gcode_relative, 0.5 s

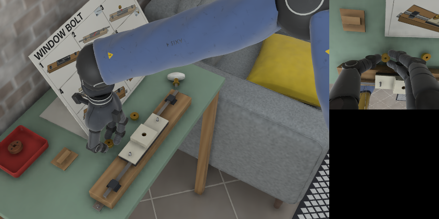R 745 -693 41, 1 0 -100, -34 -94 -1, 15, tips 0 -18 176, 15 19 177, -15 19 177. Base. Camera 466 -67 992, 12 -62 -77, -98 -19 0

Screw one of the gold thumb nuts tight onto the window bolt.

G91 G1 X-52.5 Y25.3 Z48.8 A0.0 B0.1 C27.5 S0.1
